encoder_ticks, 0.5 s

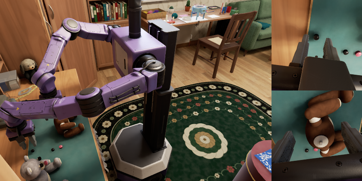R joints 112 -5 58 71 102 81 127, 504 76 116, -2 0 -100, -100 -4 2, 94. L joints 89 18 75 51 -53 -93 -31, 649 164 57, 0 0 -100, -100 0 0, 32. Torso joints 671. Base. Camera 398 822 757, -31 -73 -61, -92 40 0
3317,1991,2709,2853,3203,2974,3492,94,3065,2258,2900,2626,1447,992,1696,32,671,0,0,2048

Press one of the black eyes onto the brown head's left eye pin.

3386,2192,2625,2995,3215,2916,3970,94,3068,2259,2901,2628,1449,989,1698,32,668,0,0,2048
